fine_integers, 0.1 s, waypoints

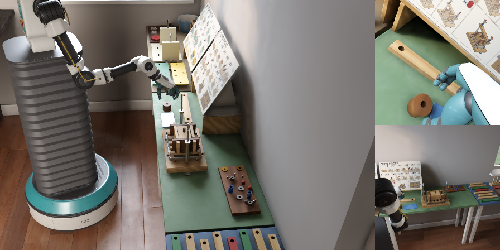R 508 -324 81, 0 0 -100, 94 -34 0, 59, tips 15 10 125, 24 83 125, 6 84 125, -10 40 66, -22 39 59. Base. Camera -247 -2023 1195, 38 73 -57, 90 -44 3
50847,-32399,8099,-25672,-18083,78,5873,1465,970,12469,2369,8333,12524,643,8353,12541,-981,4047,6623,-2167,3945,5934,0,0,0

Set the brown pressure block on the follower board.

50922,-31901,6731,-25702,-18084,32,5863,1470,978,12471,2367,8350,12525,638,8370,12537,-983,4046,6630,-2150,3947,5942,33,55,-2
